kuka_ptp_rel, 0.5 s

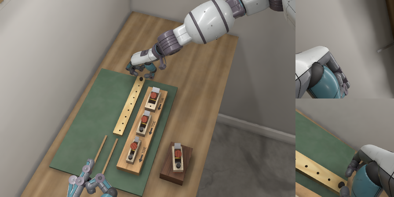R joints 103 62 -115 98 52 -36 55, 732 -377 53, -1 0 -100, 100 8 -1, 13, tips 24 34 133, 26 82 136, 9 54 93. L joints 15 46 4 132 61 -22 91, 603 221 434, 34 -93 17, -94 -34 -1, 0, tips 29 -54 100, 26 -60 154, 8 -54 93. Torso joints 535. Base. Camera 369 444 1130, 22 -54 -81, -92 -38 1

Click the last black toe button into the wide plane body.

R: PTP_REL {A1 -0.20, A2 -0.05, A3 0.03, A4 -0.25, A5 -0.01, A6 0.22, A7 -0.06}
L: PTP_REL {A1 0.17, A2 -0.09, A3 -0.10, A4 -0.03, A5 -0.13, A6 -0.13, A7 0.05}
